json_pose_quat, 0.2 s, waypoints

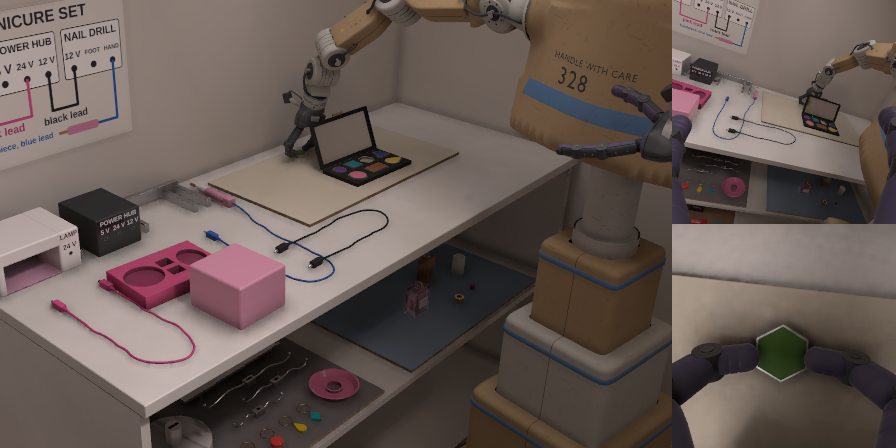R 125 -805 14, 6 -28 -96, -98 -22 0, 28, tips 0 -24 130, 0 20 130. L 341 137 422, 6 -100 -7, -92 -8 38, 126, tips 0 75 146, 0 -74 147. Base. Camera 1426 796 845, -60 -67 -45, -75 66 3
{"right": {"position": [0.125, -0.805, 0.014], "rotation": [0.092, 0.772, -0.619, 0.114], "gripper": 0.028, "thumb": [0.000, -0.024, 0.130], "index": [0.000, 0.020, 0.130]}, "left": {"position": [0.341, 0.137, 0.422], "rotation": [0.557, 0.620, -0.388, 0.394], "gripper": 0.126, "thumb": [0.000, 0.075, 0.146], "index": [0.000, -0.074, 0.147]}, "base": [0.000, 0.000, 0.000]}

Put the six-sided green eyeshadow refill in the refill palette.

{"right": {"position": [0.125, -0.805, 0.015], "gripper": 0.013, "thumb": [0.000, -0.021, 0.130], "index": [0.000, 0.018, 0.129]}}
